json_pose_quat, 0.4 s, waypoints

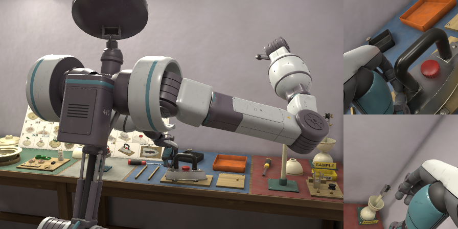R 763 -560 485, 33 -17 -93, 83 -41 38, 46, tips 22 25 153, 34 91 155, 9 91 154. L 626 -4 63, 0 0 -100, -99 15 0, 0, tips 27 -43 134, 27 -69 137, 9 -54 81. Base. Camera -988 -625 677, 92 35 -20, 35 -93 0
{"right": {"position": [0.763, -0.560, 0.485], "rotation": [0.163, 0.833, 0.520, 0.099], "gripper": 0.046, "thumb": [0.022, 0.025, 0.153], "index": [0.034, 0.091, 0.155], "middle": [0.009, 0.091, 0.154]}, "left": {"position": [0.626, -0.004, 0.063], "rotation": [0.003, 0.652, -0.758, 0.001], "gripper": 0.000, "thumb": [0.027, -0.043, 0.134], "index": [0.027, -0.069, 0.137], "middle": [0.009, -0.054, 0.081]}, "base": [0.000, 0.000, 0.000]}

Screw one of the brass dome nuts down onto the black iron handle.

{"right": {"position": [0.763, -0.561, 0.484], "index": [0.034, 0.091, 0.154]}, "left": {"position": [0.622, -0.007, 0.063], "rotation": [0.000, 0.876, -0.482, -0.003], "gripper": 0.002, "thumb": [0.024, -0.044, 0.134], "index": [0.027, -0.068, 0.136], "middle": [0.009, -0.054, 0.093]}}
